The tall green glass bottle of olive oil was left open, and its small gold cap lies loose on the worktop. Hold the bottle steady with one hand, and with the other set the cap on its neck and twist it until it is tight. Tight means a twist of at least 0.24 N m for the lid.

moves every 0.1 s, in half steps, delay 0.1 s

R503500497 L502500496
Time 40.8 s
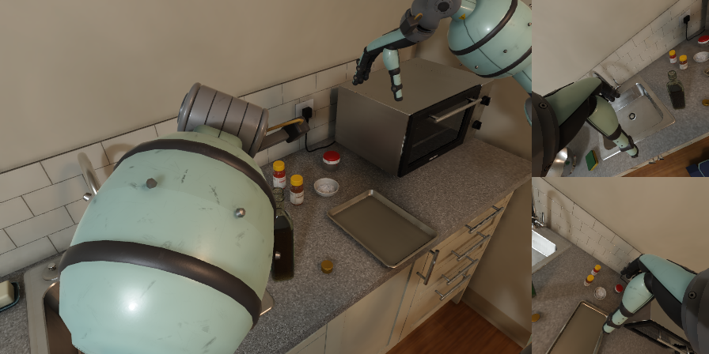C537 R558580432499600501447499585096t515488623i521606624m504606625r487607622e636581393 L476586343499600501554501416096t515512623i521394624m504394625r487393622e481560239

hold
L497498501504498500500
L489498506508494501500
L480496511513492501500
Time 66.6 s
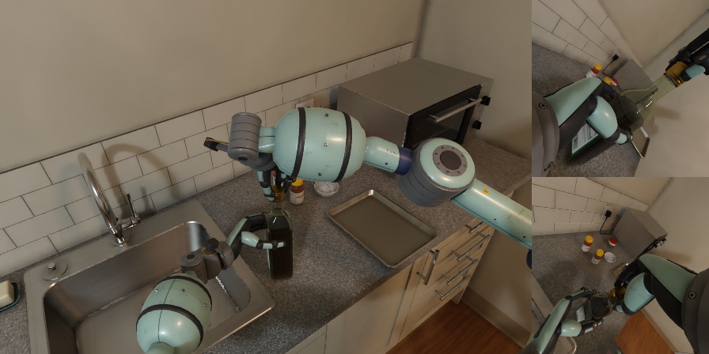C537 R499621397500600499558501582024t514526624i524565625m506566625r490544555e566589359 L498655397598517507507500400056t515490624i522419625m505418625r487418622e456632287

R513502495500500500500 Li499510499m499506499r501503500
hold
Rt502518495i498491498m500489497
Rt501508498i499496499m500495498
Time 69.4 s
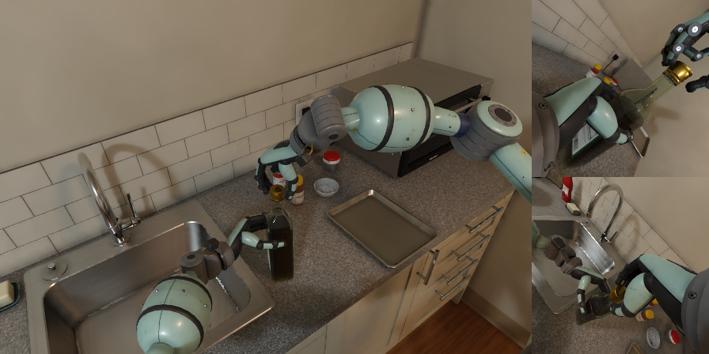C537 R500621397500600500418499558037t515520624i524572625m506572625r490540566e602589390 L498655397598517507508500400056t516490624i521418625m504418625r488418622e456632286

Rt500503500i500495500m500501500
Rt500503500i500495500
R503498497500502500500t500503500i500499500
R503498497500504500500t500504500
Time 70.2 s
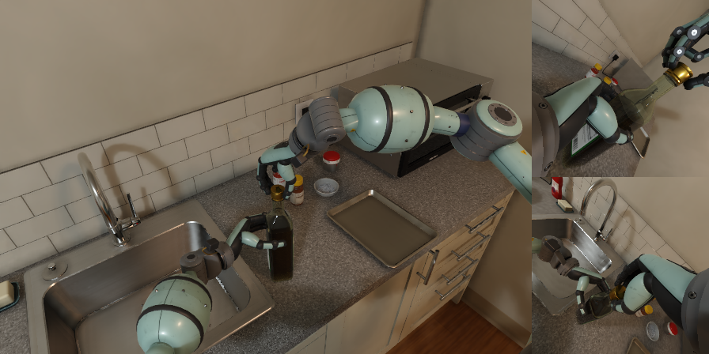C537 R500621397500600500425500566028t515526624i524567625m506570625r490540565e601587389 L498655397598517507508500400056t516490624i521419625m505418625r488418622e456632286

R503498497500538500500t503517495i499489497m500493497r500500497
R503498497500538500500t504520494i498488497m500491497r500500497
R503498497500538500500t504522493i498487496 Lt499479498m500506499r500503499
R502498496501538498500r500500497
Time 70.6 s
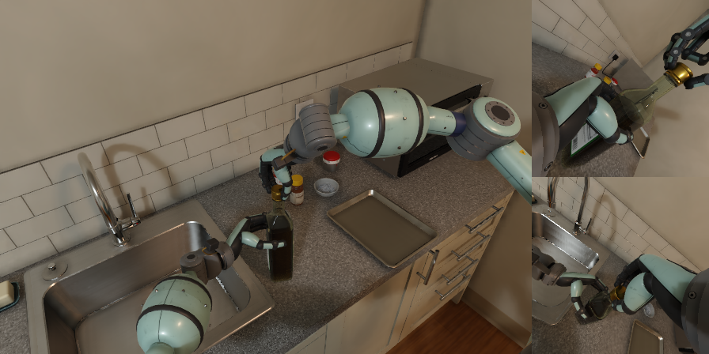C537 R500621397500600500446500584025t514527624i524565625m506568624r490540561e596584385 L498655397598517507507500400056t516490624i521419625m505418625r488418622e456632287

R502498496503540499500i498487496
R502498496502540501500r500501497
R503498497500538500500
R504498495500538500500
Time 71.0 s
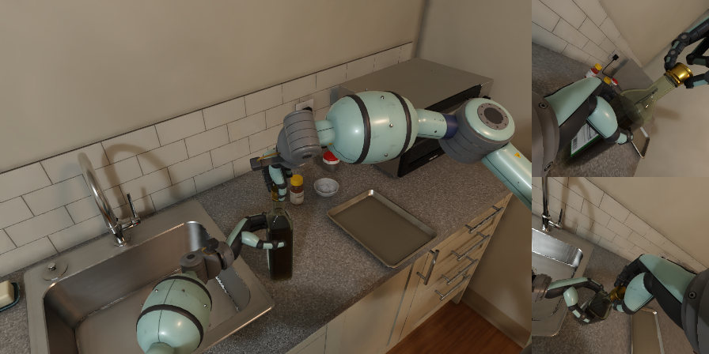C537 R499621396500600500477500597024t513528624i524565625m506569625r490541558e588582378 L498655397598517507507500400056t515490624i521419625m504418625r487418621e456632287

R503498497500538500500t507524492i497486496m499489496r500501499
R502498496500538500500t508527490i497484495m499487495
R503500497500488500500t510527490i497485495r500501499 L503498497
Rr500501499
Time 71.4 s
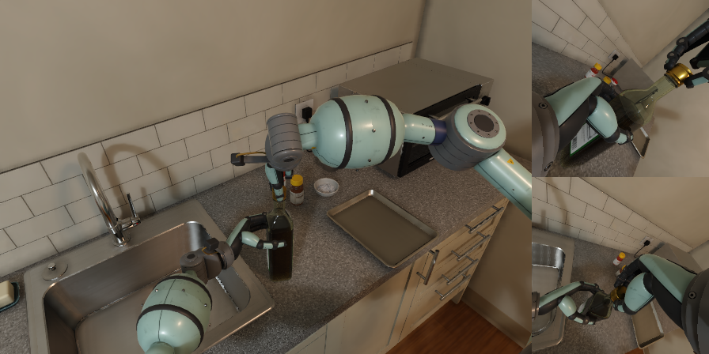C537 R499621397500600500502500600024t511528624i524564625m506569625r490542557e583582374 L498655397598517507507500400056t515490624i521419625m504418625r487418621e456632287

R509498500
R505498498500500500500
hold
R500500496500502500500t508530488i497483494m500487495
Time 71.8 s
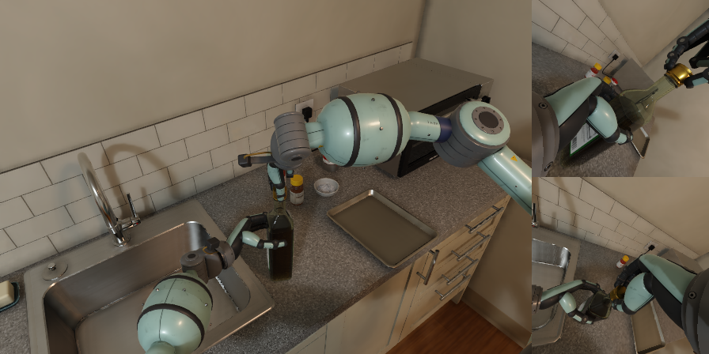C537 R500621397500600500490500599024t514528624i524565625m506568624r490543556e586582377 L499655397598518507507500400056t515490624i521419625m504418625r487418621e456632287

R503498497500508500500
R505498498500512500500 L503498497
R503498497500512500500
R502498496500512500500
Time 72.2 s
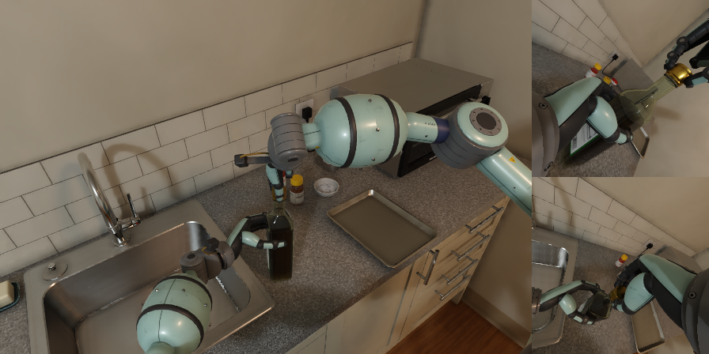C537 R500621397500600500494500600024t513528624i524565625m506568625r490543556e585582376 L498655397598517507507500400056t515490624i521419625m504418625r487418621e456632287

R502498496500514500500
R503498497500514500500
R505498498500514500500t511530488i497483494m499486495
R505498498502512501500 L503498497
